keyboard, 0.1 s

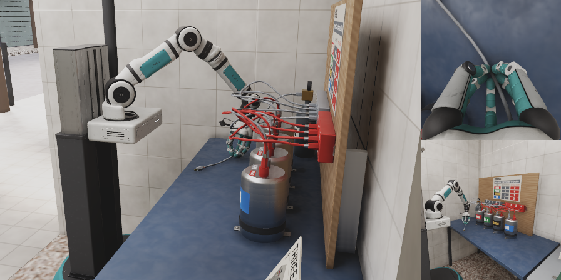R 116 607 1758, -28 93 -22, 73 36 58, 16, tips 0 -16 147, 15 -5 147, 9 13 147, -10 13 147, -15 -4 147. Base. Camera 635, 0 29 96, 100 0 0

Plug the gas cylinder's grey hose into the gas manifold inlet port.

> r1 x16 thumb 0 4 -2 index -5 2 -2 middle -3 -4 -2 ring 3 -4 -2 little 5 2 -2
